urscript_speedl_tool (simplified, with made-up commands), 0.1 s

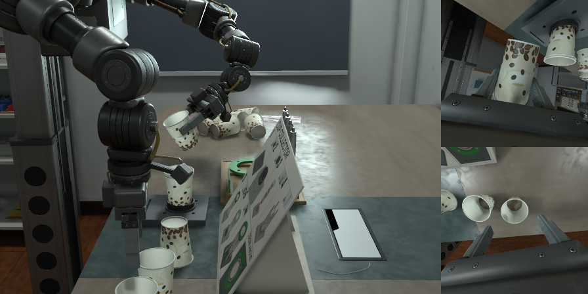R -148 449 803, -1 100 0, 10 0 -99, 90. L -117 431 1413, -75 53 -41, 47 -1 -88, 59. Base. Camera 625, 0 33 94, 100 1 0

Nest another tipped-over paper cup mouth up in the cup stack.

right: speedl(in_tool([0.000, 0.000, 0.000, 0.00, 0.00, 0.00]), a=5)
right: rq_move(47)
left: speedl(in_tool([-0.036, 0.115, 0.054, -0.48, -0.39, -0.22]), a=5)
left: rq_move(119)
set_base([0.000, 0.000, 0.00])
